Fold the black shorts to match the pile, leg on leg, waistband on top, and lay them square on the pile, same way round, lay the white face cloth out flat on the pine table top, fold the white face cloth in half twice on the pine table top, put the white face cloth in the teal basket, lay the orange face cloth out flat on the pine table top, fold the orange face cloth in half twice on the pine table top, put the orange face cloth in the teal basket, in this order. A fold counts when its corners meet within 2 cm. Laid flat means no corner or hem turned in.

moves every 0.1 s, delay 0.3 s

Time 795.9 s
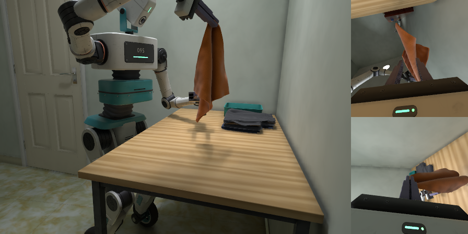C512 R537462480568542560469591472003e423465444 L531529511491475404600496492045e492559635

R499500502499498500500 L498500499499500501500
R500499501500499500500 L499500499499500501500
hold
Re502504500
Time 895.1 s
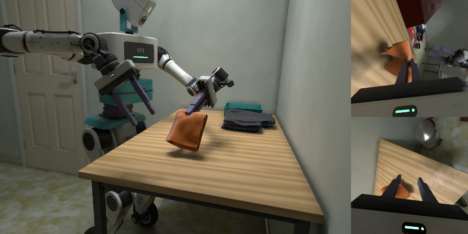C512 R477541429555583495417556507059e366484447 L513547469445552434466415460010e531531583

L495501494495499504500
L496500495496500503500
L497500497497500502500
hold
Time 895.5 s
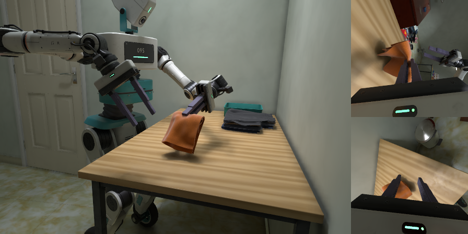C512 R477541429555583495417556507059e366484447 L510547465442541430474409468010e527535582

hold
hold
hold
hold
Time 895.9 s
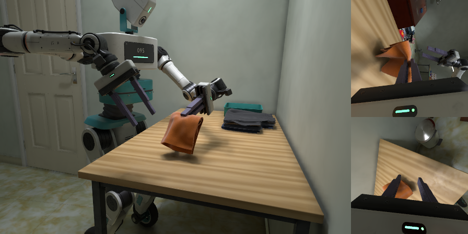C512 R477541429555583495417556507059e366484447 L509547464441538429476407471010e525537582

hold
hold
hold
hold
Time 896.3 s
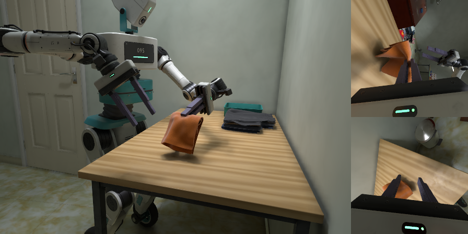C512 R477541429555583495417556507059e366484447 L509547464441538429476407471010e525537582

hold
L500500499500500500500
L500500499501500499500
L500499500503500498500
L500499500504500497500
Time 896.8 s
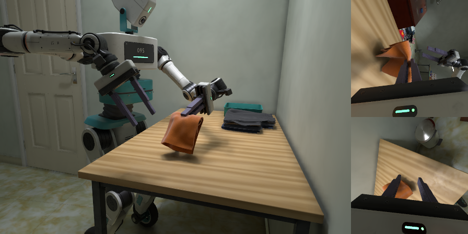C512 R477541429555583495417556507059e366484447 L509547464441538429476407471010e525537582

L500500500505500496500
L499500500506501495500
L499499500507500495500
L500499500507500495500
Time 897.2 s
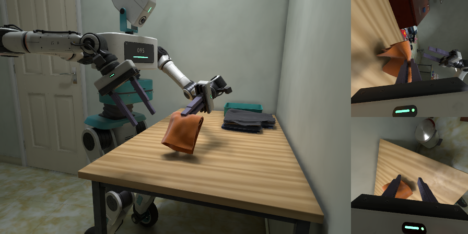C512 R477541429555583495417556507059e366484447 L509547464442542430473409468010e526535581

L500500500507500494500
L500500500507500494500e508484492
L500500500507500494500
L501500500508500494500
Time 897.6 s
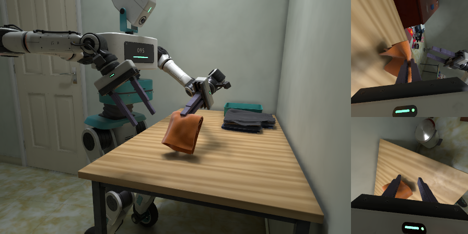C512 R477541429555583495417556507059e366484447 L509547464446553435466415459010e528530578

L500500500508500494500
L500499500507500494500
L500499500507500494500
L500499500507500494500
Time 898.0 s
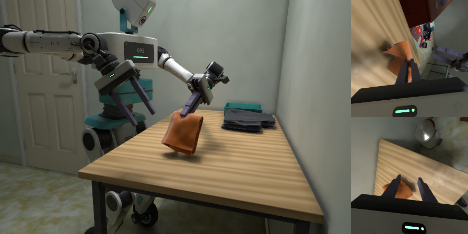C512 R477541429555583495417556507059e366484447 L509547464451565442459424450010e531524574

L499500499507500494500
L500500500507500494500
L500500500507500494500
L501499500507500494500
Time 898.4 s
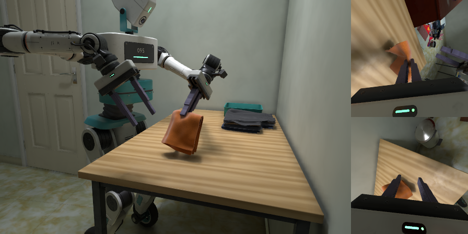C512 R477541429555583495417556507059e366484447 L509547464457575449452433443010e531518570

L500500500508500494500
L500500500507500494500
L500499500507500494500
L500499500507500495500
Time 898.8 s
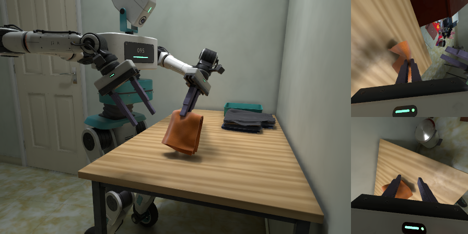C512 R477541429555583495417556507059e366484447 L509547463464583457447444436010e530512564

L500499499506500495500
L500500500504500496500
L500500501503500497500
L500500500502500498500
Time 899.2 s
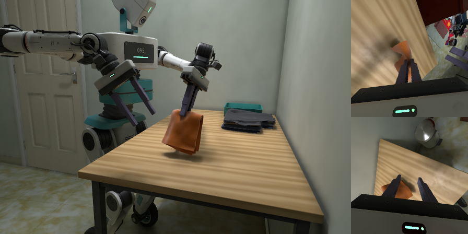C512 R477541429555583495417556507059e366484447 L509547463472590467442456431010e527506559

hold
L500500500
hold
hold
